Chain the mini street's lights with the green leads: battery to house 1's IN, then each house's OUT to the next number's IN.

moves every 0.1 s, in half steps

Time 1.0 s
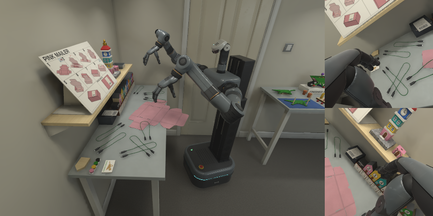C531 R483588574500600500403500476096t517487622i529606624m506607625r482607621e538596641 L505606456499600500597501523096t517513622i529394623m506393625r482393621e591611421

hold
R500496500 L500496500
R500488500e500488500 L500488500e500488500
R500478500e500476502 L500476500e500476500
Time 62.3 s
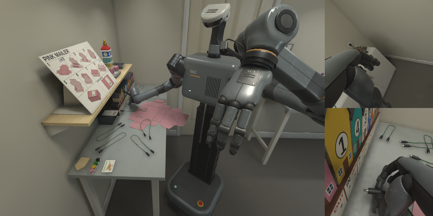C531 R427683569457590503523508597000t516532608i524553609m506545564r486543556e530617545 L538558322499600499562501579096t517513622i529394623m506393625r482393621e627564348

hold
R494502501502502501500
R487502501502506501500
R480504500502508504500
R474504501504510505500
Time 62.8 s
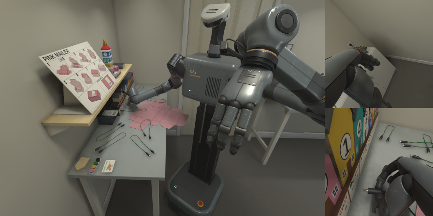C531 R424683569456589505526507596000t516532608i524553609m506545564r486543556e527619544 L538558322499600499562501579096t517513622i529394623m506393625r482393621e627564348

R477504501502508504500
R481500499500504503500
R487500501
R489500502502500501500
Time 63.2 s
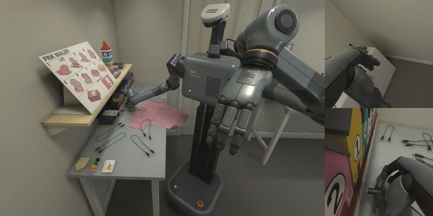C531 R420683570454588508530507595000t516532608i524553609m506545564r486543556e523620542 L538558322499600499562501579096t517513622i529394623m506393625r482393621e627564348

R492500501
R493500500
Rt503506498
Rt503507497i499493496
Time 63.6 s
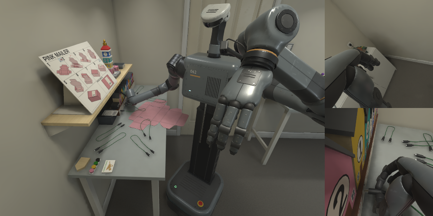C531 R419683570454588509530506595000t516533607i524553609m506545564r486543556e522621542 L538558322499600499562501579096t517513622i529394623m506393625r482393621e627564348

Rt503508496i499492495
Rt503509496
R497500498499500502500t504512495i499489493r500500501
R494498495500500503500t505517491i499484488
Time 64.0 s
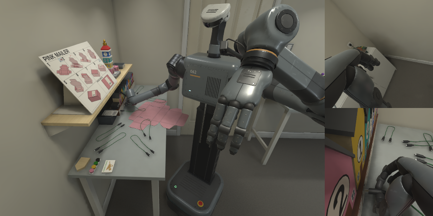C531 R419684570453588508530507595000t516533607i524553609m506545564r486543556e522621542 L538558322499600499562501579096t517513622i529394623m506393625r482393621e627564348

R489496495501500506500t505518491i499483488
R486494492502500507500t506518491
R483494490502500507500t506518491i499482487
R481496489502500507500
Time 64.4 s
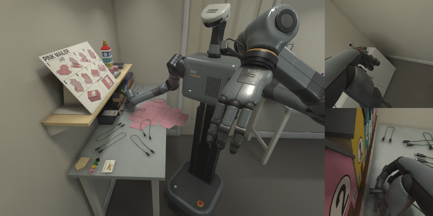C531 R418683570451586510531506595000t515534607i525554609m506545564r486543557e522621541 L538558322499600499562501578096t517513622i529394623m506393625r482393621e627564348

R479496487501498508500
R477496488 L498502496
R474494488
hold
